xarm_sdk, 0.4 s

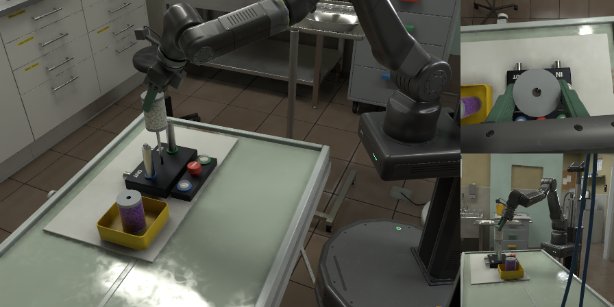R 776 116 232, 42 -19 -88, -41 -91 0, 55. Camera 633 1154 783, -3 -82 -57, -100 6 -4
arm.set_servo_cartesian([775.9, 116.3, 231.7, 179.7, -27.7, -23.9])
arm.set_gripper_position(425)

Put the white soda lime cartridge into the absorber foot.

arm.set_servo_cartesian([774.7, 116.8, 210.6, 179.4, -27.9, -23.8])
arm.set_gripper_position(379)
